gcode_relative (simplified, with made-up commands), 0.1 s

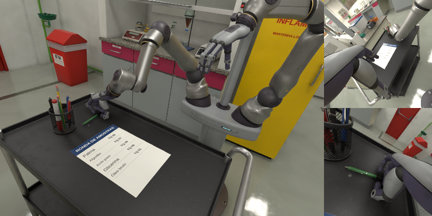R 581 -429 842, 15 1 -99, -3 -100 -1, 11, tips 17 28 113, 25 75 114, 6 37 98, -11 31 88. L 392 -9 1160, 0 0 -100, -86 50 0, 106, tips 17 12 136, 28 -115 137, 6 -116 138, -18 -116 134. Camera 1031 157 1340, -75 -42 -51, -54 83 11

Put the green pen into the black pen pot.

T1 G91 G1 X0.0 Y0.0 Z0.0 A0.0 B0.0 C0.0 S11.5
T1 M100 (thumb) 0.1 1.1 -0.5
T1 M100 (index) -0.4 -1.1 -0.7
